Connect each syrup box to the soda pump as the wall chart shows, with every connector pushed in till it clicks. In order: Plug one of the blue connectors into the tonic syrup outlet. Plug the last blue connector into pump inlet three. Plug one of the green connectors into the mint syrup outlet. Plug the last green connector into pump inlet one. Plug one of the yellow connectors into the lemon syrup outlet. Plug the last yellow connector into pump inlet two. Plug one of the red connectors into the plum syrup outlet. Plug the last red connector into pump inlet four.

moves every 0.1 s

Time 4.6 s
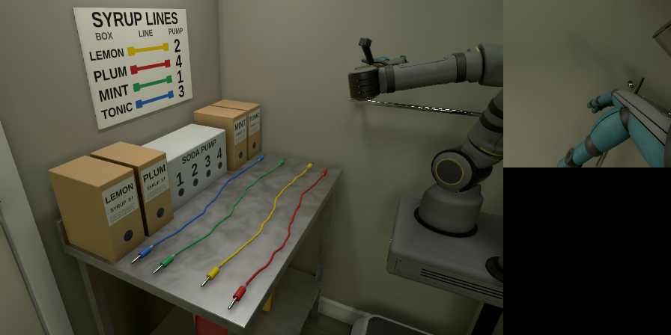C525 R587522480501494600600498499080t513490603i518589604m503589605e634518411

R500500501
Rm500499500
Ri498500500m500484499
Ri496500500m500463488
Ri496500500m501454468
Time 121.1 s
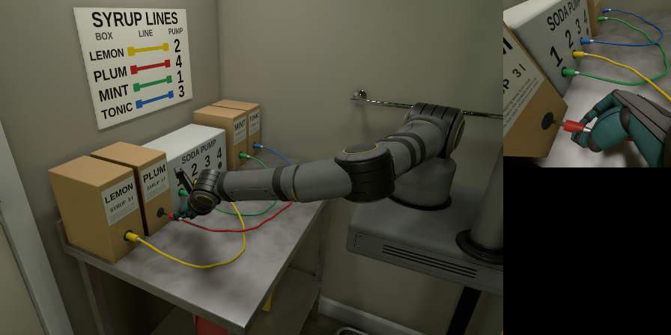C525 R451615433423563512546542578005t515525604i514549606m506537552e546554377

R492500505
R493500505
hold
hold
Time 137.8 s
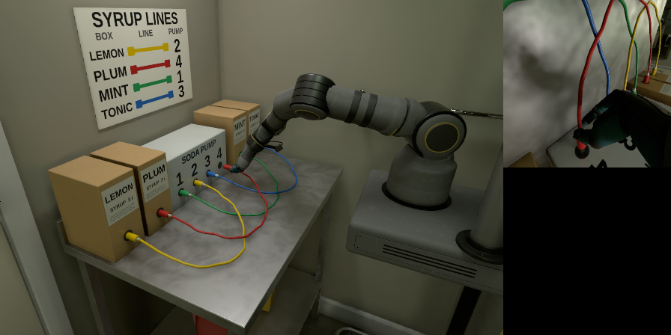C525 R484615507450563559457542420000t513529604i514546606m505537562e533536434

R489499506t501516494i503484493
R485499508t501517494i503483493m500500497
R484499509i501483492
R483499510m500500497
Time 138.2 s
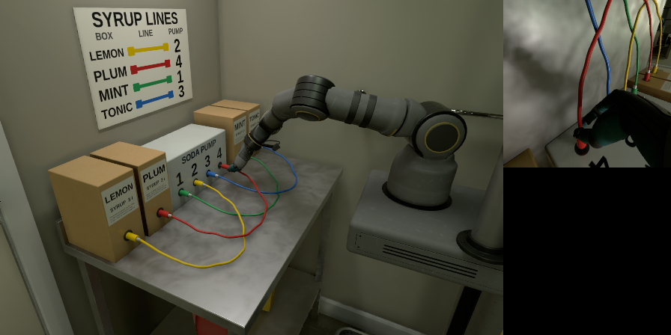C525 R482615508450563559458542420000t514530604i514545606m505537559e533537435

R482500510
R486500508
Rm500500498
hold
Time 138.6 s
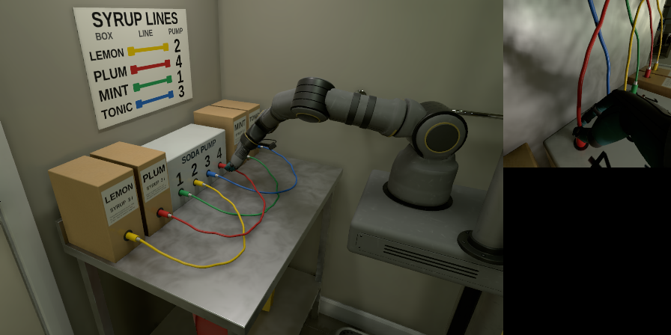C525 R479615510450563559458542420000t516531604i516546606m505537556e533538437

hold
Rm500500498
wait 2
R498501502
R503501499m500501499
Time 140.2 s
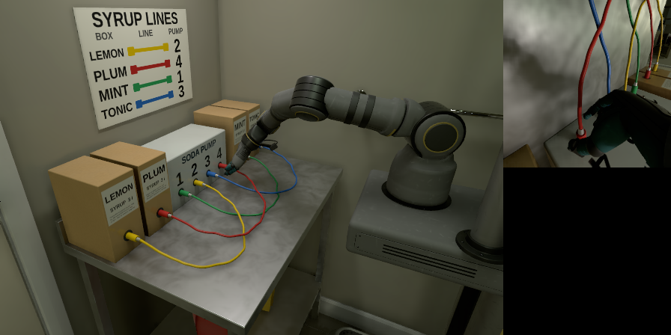C525 R480615509450563560457542420024t512514605i513565606m506536562e533537436

hold
R507489493
R515477486t500498500i499502500
R525462477t500492500i499507500
R532453472t500487500i500512500e509458464
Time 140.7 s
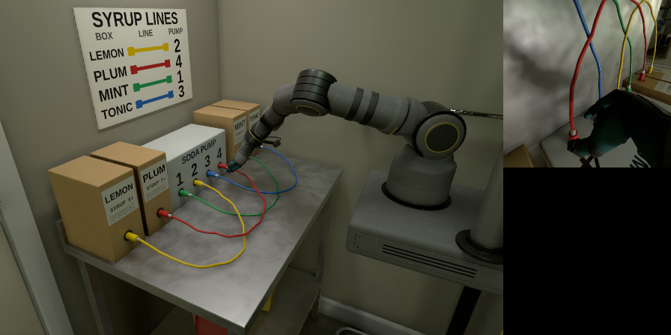C525 R483609506450563560458542420027t512512605i512568606m505536562e533531432

R537446470t500484500i500516500
R539444470t500483498i500516498
R539445473t500488498i500511498
R536450476
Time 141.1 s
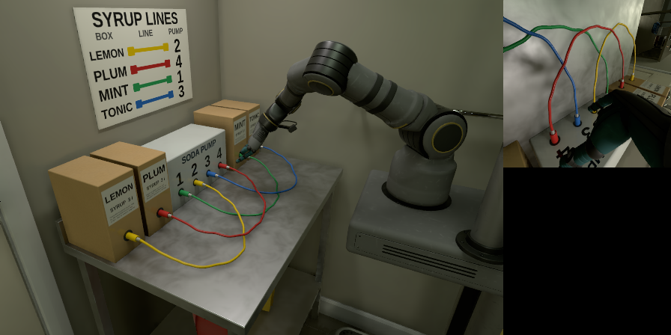C525 R495592496450562560457542420055t512493604i512585605m506536562e539517420

R527465484
R516480491
hold
hold
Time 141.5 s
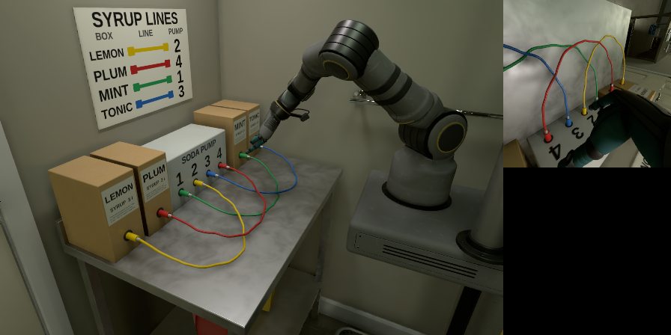C525 R502584492450563560457542420059t512490603i512588604m506536562e544509415

hold
hold
hold
hold
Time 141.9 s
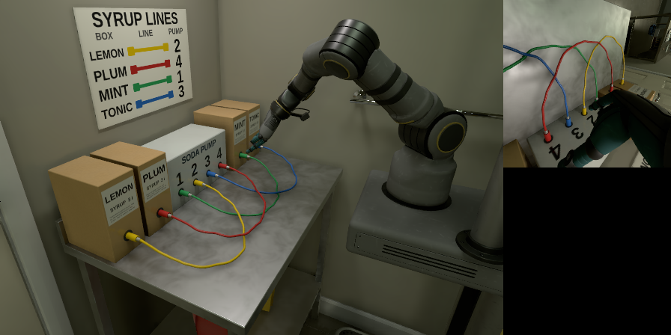C525 R502583492450563559457542420059t512490603i512588604m505536562e544509415

hold
hold
hold
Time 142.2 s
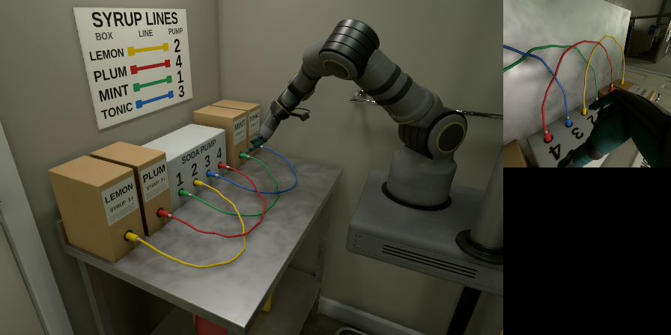C525 R502583492450563559457542420059t512490603i512588604m506536562e544509415

hold
hold
hold
hold
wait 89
done
